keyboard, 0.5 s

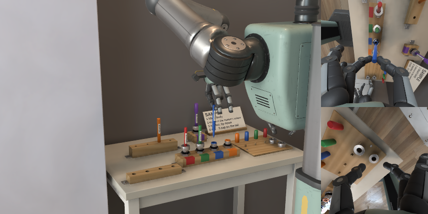R 484 575 1673, 3 100 -1, 93 -3 -36, 42, tips 0 -31 145, 23 101 130, 0 29 147, -23 102 129. L 196 439 1589, 1 100 -5, -40 5 91, 7, tips 0 13 144, 23 -77 145, 0 -11 146, -23 -78 145. Base. Camera 647, 0 27 96, 100 2 0

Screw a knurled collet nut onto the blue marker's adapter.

R> d1 f30 L> d3 f26 x7
